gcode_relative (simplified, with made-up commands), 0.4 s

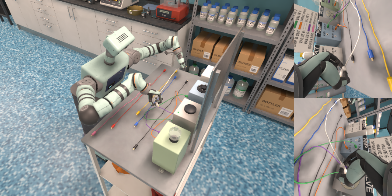R 533 -88 102, 41 -24 -88, 49 87 -1, 2, tips 15 30 89, 15 51 91, 5 38 53. L 488 369 84, 34 33 -88, -69 73 1, 3, tips 14 -27 91, 15 -49 91, 5 -38 53. Base. Camera 886 -756 864, -39 62 -68, 84 54 1

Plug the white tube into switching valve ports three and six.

T1 G91 G1 X2.1 Y-1.3 Z-1.0 A-0.1 B0.0 C1.0 S0.0
T2 G91 G1 X4.2 Y-11.5 Z5.6 A0.0 B0.0 C0.2 S0.4
